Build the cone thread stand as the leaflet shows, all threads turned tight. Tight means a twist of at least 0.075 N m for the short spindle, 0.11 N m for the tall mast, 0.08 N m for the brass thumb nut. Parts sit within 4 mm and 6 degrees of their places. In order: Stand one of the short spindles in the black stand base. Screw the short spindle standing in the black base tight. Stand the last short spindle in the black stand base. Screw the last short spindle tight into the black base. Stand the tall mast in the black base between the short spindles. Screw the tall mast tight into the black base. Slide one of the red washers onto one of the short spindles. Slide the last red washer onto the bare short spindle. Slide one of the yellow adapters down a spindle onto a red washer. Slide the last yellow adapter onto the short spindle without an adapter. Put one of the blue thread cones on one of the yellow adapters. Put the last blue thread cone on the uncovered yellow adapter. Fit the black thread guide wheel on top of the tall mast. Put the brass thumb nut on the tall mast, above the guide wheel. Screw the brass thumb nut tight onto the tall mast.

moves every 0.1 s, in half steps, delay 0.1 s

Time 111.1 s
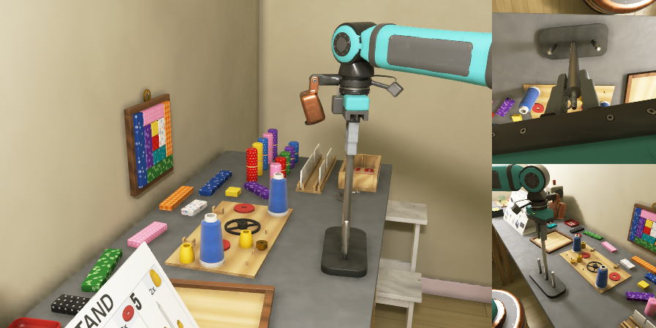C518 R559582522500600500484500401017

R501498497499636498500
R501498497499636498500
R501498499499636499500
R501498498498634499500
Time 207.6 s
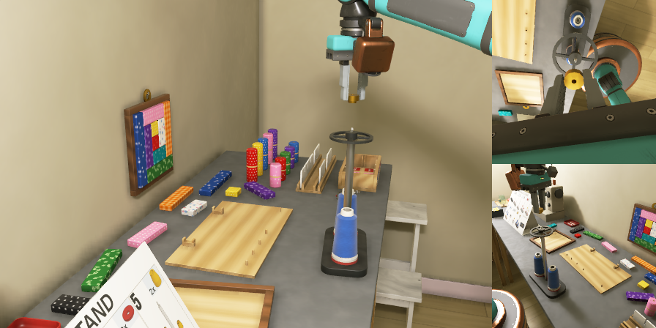C518 R558553521500600500598500518026

hold
hold
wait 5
R502520498
R504542501502500502500
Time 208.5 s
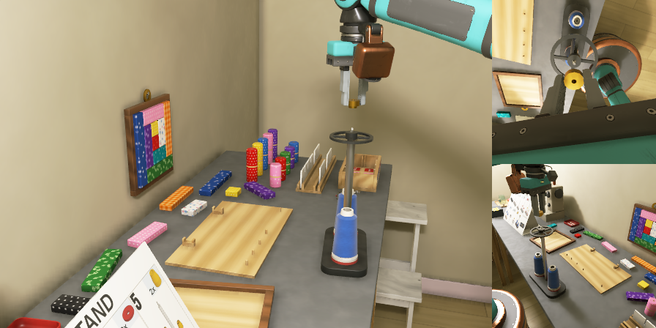C518 R558555521500600500598500518026

R504554501
R504548499
R502530498
hold
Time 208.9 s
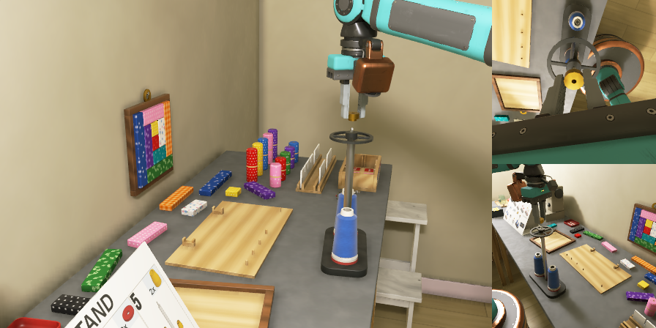C518 R559563522500600500598500518026

R500502498
hold
hold
hold
hold
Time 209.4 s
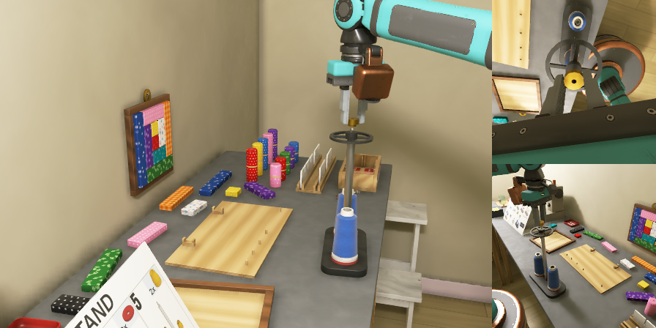C518 R559565522500600500598500518026

R500500498
R500502498
R500506498
R502508498
R502508498
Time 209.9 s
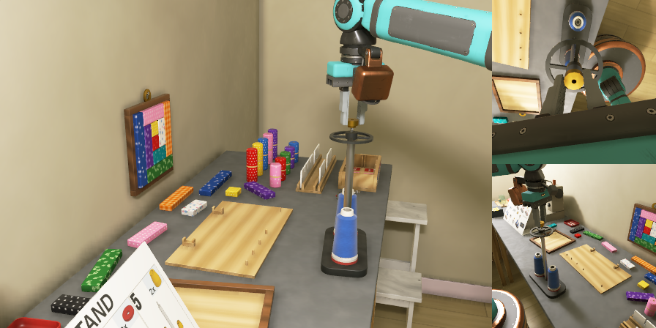C518 R558566522500600500598500518026

R502508498
R502506498
R502504498
hold
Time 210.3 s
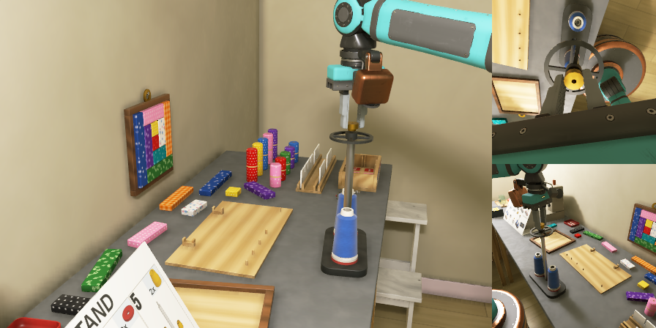C518 R559568522500600500598500518026

hold
R500500498500546500500
R500500498500592500500
R500500498500626500500
R502500498500636500500
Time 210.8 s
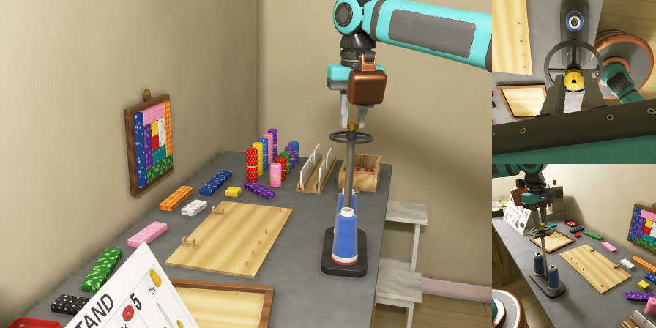C518 R559568522500600500600500495026

R501500498500638500500
R501500497500640500500
R502500499501640502500
R501500498500640503500
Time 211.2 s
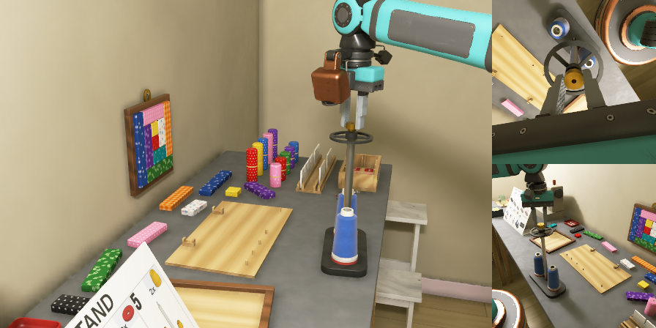C518 R559568522500600500565500424026

R501500498501638503500
R501500498499638502500
R502500498500638500500
R502500498500638500500
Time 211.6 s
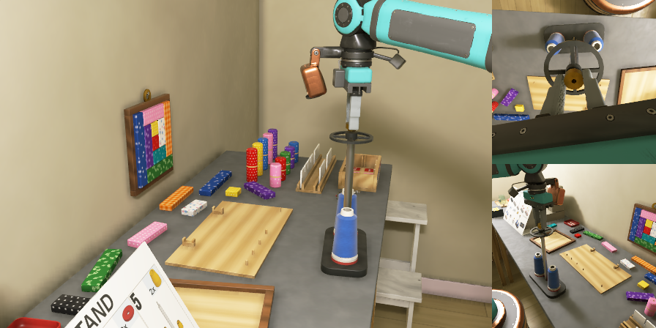C518 R558568522500600500487500401026

R501500497500638500500
R502500499500638500500
R501500499500638500500
R501500498500638500500
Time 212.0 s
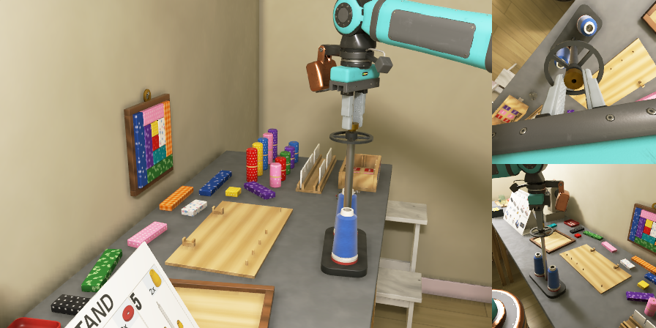C518 R559568522500600500418500443025

R501500498500638500500
R500500498500638500500
R502500498500638500500
R501500498500638500500
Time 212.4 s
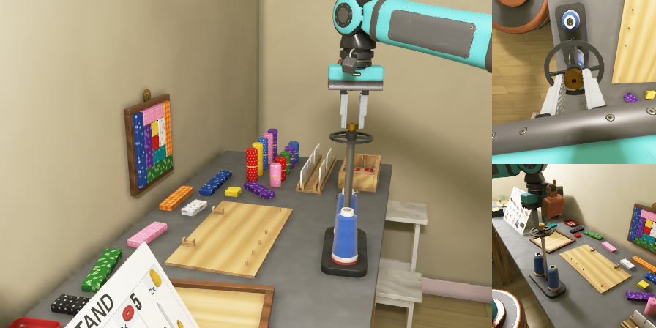C518 R559568522500600500403500523025

R501500497500638500500
R500500497500638500500
R501500498500638500500
R501500498499638502500
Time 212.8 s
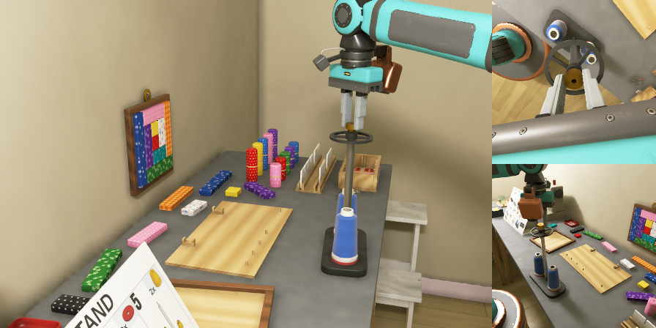C518 R559568522500600500442500582025

R501500498499638502500
R500500498500638502500
R500500498500636500500
R502498499500604500500
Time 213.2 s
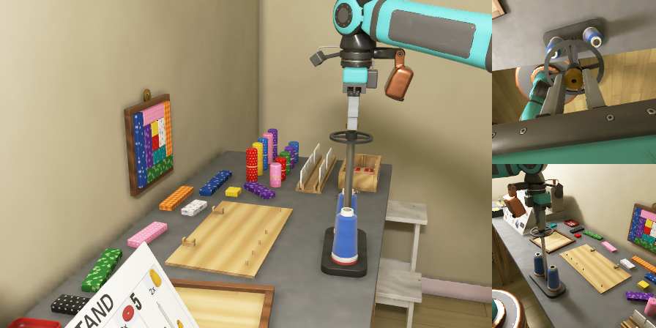C518 R559568521500600500532500595025

R502498499500560500500
hold
hold
hold
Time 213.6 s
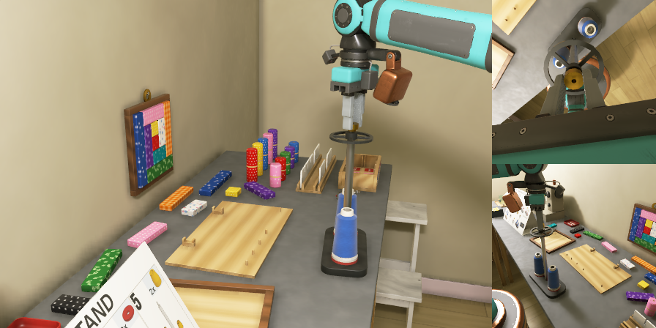C518 R559568522500600500571500570025

R501498499500496500511
R501500499500486500500
R501500499500450500500
R501500499500410500500
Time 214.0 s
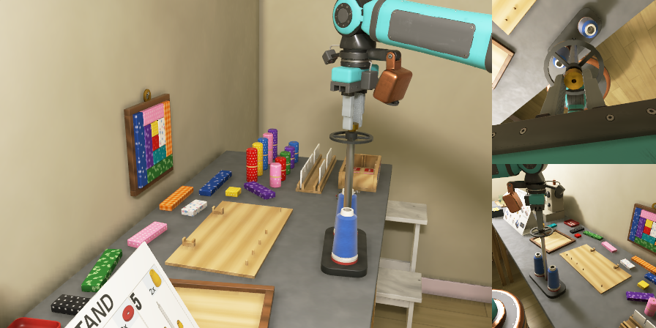C518 R559568522500600500569500572025

R502498499500380500500
R501498497500370500500
R501496497500368500500
R502498498502368500500
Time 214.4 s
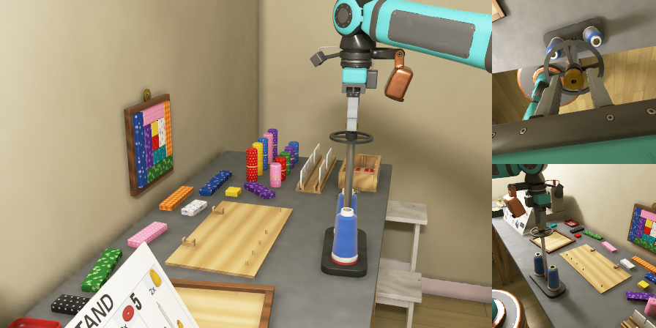C518 R559568522500600500515500599036

R502498498502368500500
R500498498502366500500
R501498498500366500500
R501498498500368500500
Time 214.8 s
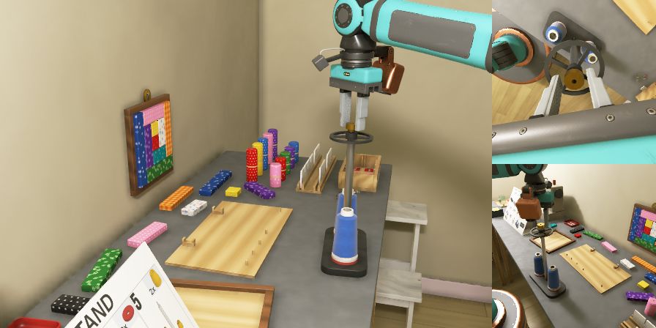C518 R559568521500600500440500580036

R502498499500368500500
R502498499500368500500
R501498497502368499500
R502498498502368500500
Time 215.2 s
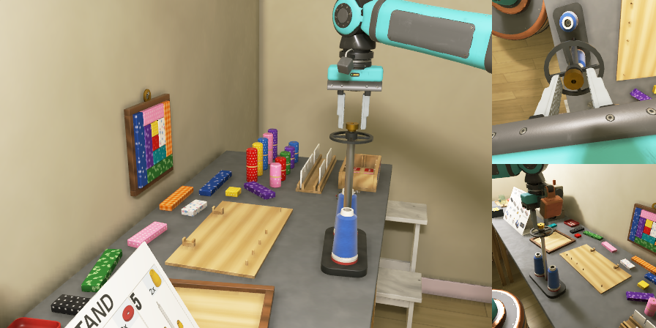C518 R558568522500600500401500512036

R502498498500368500500
R502498499500368500500
R503498499500368500500
R501498498500368500500
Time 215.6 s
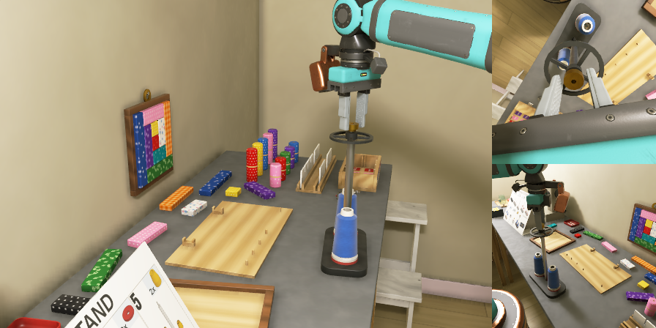C518 R559568521500600500416500445036

R502498499500366500500
R502498499500366500500
R501498498500368500500
R502498498500368500500
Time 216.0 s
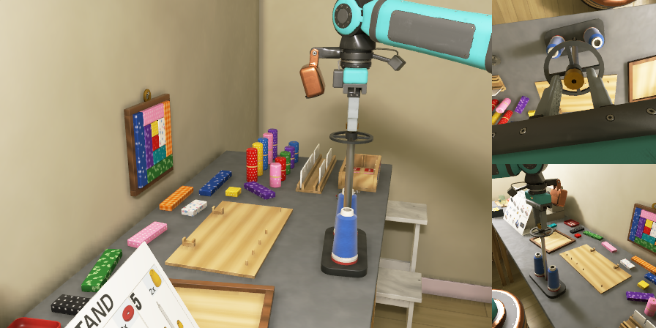C518 R559568522500600501491501400036

R500498498500368500500
R501498498500368500500
R501498498500368500500
R501498498500368500500
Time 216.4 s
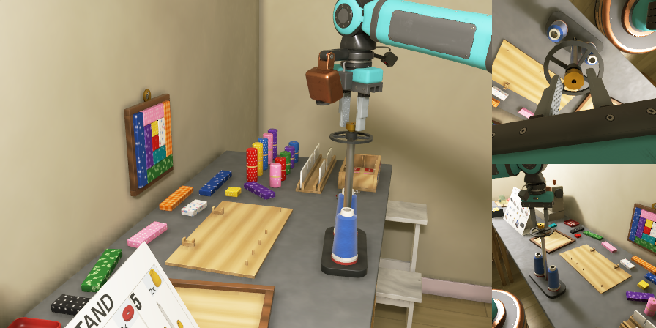C518 R558568521500600501565501424036

R502498499499368498500
R502498499499400498500
R502498499499442498500
hold
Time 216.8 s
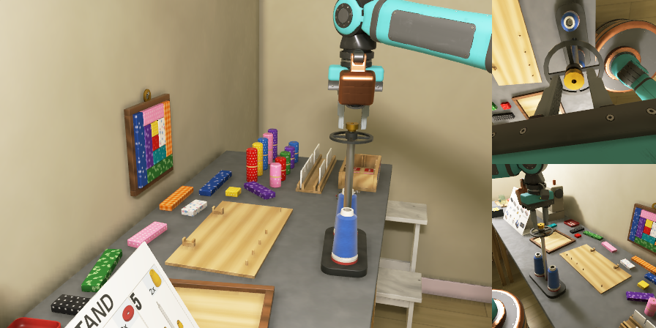C518 R558568522500600500599500490036

hold
hold
R502498498502500500494
hold
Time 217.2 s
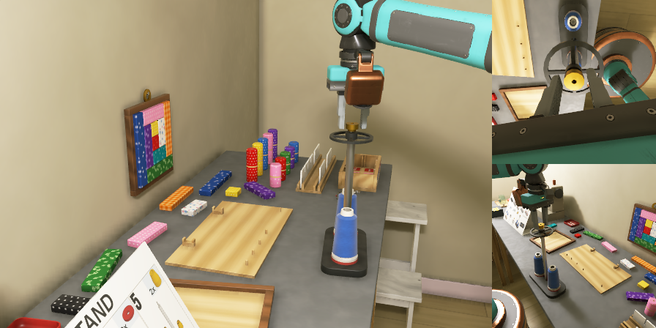C518 R559568522500600500600500499036

R502498498500500500494
hold
R500498498500502500494
hold
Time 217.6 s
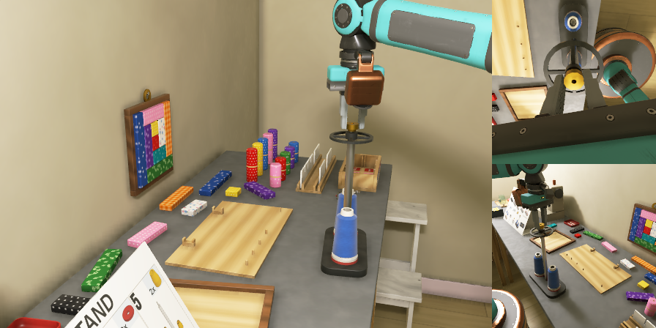C518 R559568522500600500600500500026

hold
R502498498500532502500
R502498498500576502500
R502498498500612502500
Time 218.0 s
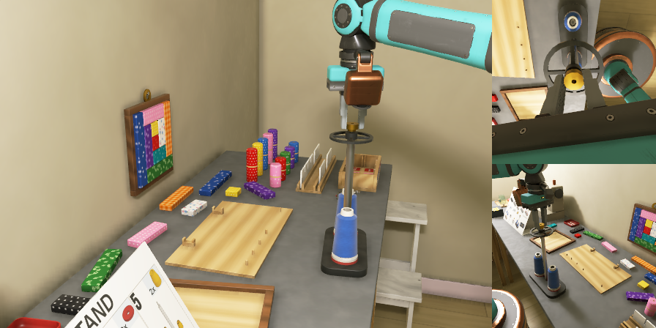C518 R559568522500600500600500495026

R502498498500628500500
R502498499501632502500
R502498499501632502500
R501498499501632501500
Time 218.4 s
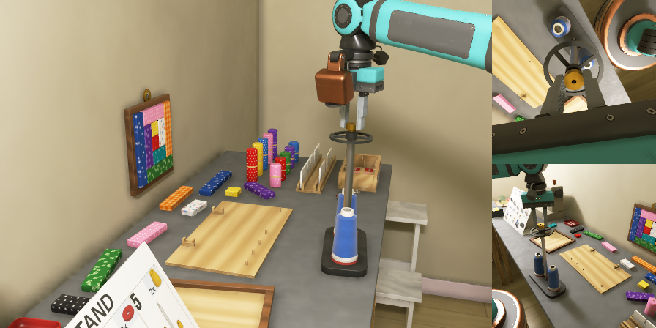C518 R559568522500600500579500438026

R501498498500634500500
R501498498500634500500
R500498498500634500500
R500498498502634502500
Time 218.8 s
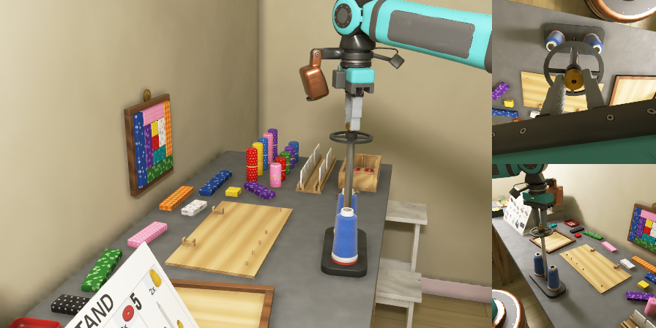C518 R559568522500600500510500401026

R502498498502634502500
R501498497501632502500
R502498499500632500500
R501498499500634500500
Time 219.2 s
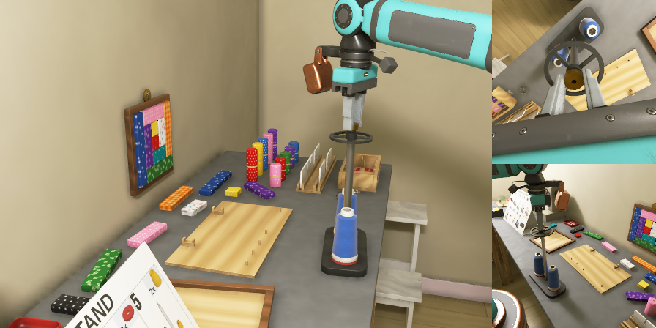C518 R559568521500600500428500431026

R501498498500634500500
R501498498500634500500
R500498498500632500500
R502498498500634500500
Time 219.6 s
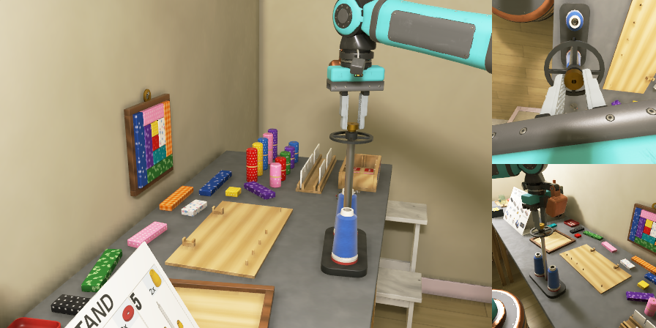C518 R559568522500600500400500504026

R501498498500634502500
R502498499501634502500
R502498499500632500500
R501498498500632500500
